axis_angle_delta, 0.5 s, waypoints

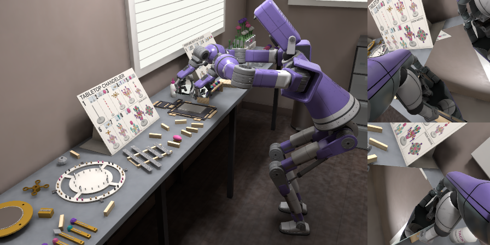R 680 46 99, 0 0 -100, 87 50 0, 31, tips 15 15 112, 15 79 113, 6 44 69, -10 41 61. L 567 156 98, 0 -1 -100, -87 -50 0, 31, tips 15 -15 111, 15 -79 113, 6 -43 69, -10 -41 61. Base. Camera 256 1870 827, 21 -87 -45, -98 -22 -3

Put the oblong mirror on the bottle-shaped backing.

right position: 0.1 1.0 -5.7; rotation: 0.36 -0.90 0.25 0.3; gripper: 3.1; thumb: 0.0 0.0 0.0; index: 0.0 -0.1 0.0; middle: 0.0 0.0 0.1; ring: 0.0 0.0 0.0
left position: 0.1 1.1 -5.7; rotation: 0.45 0.14 -0.88 0.3; gripper: 3.1; thumb: 0.0 0.0 0.0; index: 0.0 0.0 0.0; middle: 0.0 0.0 0.1; ring: 0.0 0.0 0.0
base: 0.0 0.0 0.0
